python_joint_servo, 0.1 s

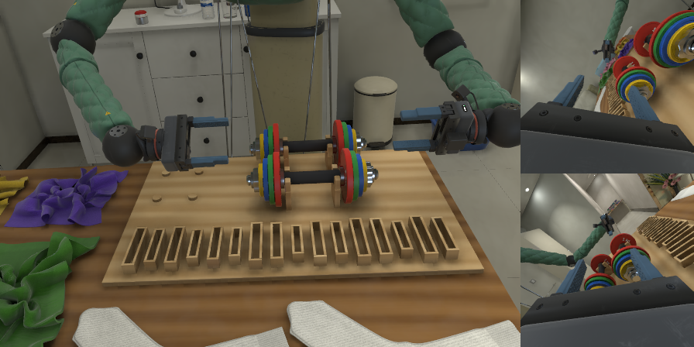R joints 46 27 -71 79 -31 58 -70, 732 95 177, -28 96 0, 81 24 -53, 79. L joints -4 33 13 92 123 -84 25, 629 449 176, 28 -96 0, -33 -10 -94, 80. Torso joints 855. Camera 1484 443 613, -79 -29 -54, -30 95 -7
right.servo_j([0.808, 0.466, -1.231, 1.379, -0.542, 1.012, -1.220])
right.gripper.move(0.079)
left.servo_j([-0.070, 0.572, 0.224, 1.604, 2.138, -1.458, 0.428])
left.gripper.move(0.080)
torso.move(0.855)

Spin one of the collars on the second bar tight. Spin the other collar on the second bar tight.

finish()
